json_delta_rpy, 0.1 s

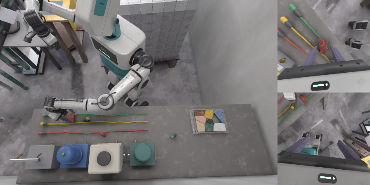R 330 -220 325, 0 0 -100, 0 -100 0, 128. L 559 -3 47, 0 0 -100, -99 -16 0, 58. Camera 468 536 1120, -31 -25 -92, -66 75 2

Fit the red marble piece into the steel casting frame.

{"left": {"position": {"x": -0.3, "y": -0.4, "z": -6.7}}}
